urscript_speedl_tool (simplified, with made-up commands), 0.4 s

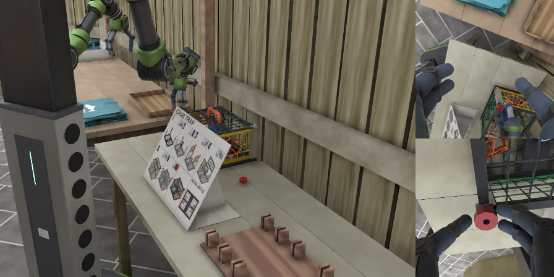R -137 626 1864, -12 98 -14, 47 -7 -88, 32, tips 0 -25 145, 12 23 146, -12 24 146. L -386 399 2002, 0 100 0, 76 0 65, 79, tips 0 49 146, 12 -48 147, -12 -48 147. Base. Camera 1582, 0 38 92, 100 0 0

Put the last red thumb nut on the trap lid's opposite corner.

right: speedl(in_tool([-0.006, 0.012, -0.053, 0.00, 0.00, 0.00]), a=5)
right: rq_move(169)
right: set_thumb([0.000, -0.011, 0.000])
right: set_index([0.000, 0.010, 0.000])
right: set_middle([0.000, 0.011, 0.000])
left: speedl(in_tool([0.000, 0.000, 0.000, 0.00, 0.00, 0.00]), a=5)
left: rq_move(94)
left: set_thumb([0.000, 0.000, 0.000])
left: set_index([0.000, 0.000, 0.000])
left: set_middle([0.000, 0.000, 0.000])
set_base([0.000, 0.000, 0.000])
